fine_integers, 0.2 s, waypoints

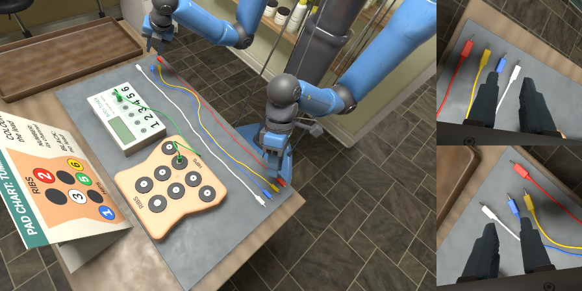R 360 -436 124, -3 -37 -93, -64 72 -27, 28. L 461 164 123, 27 41 -87, 94 9 33, 28. Base. Camera 834 178 686, -48 -26 -84, -64 76 12
36023,-43613,12446,9908,-27740,5124,2753,46111,16404,12302,-19257,-22809,-7737,2753,0,0,0

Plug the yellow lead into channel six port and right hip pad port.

34614,-43491,10446,10069,-25935,5097,2753,44825,17936,10302,-19292,-20883,-8129,2753,-11,11,0
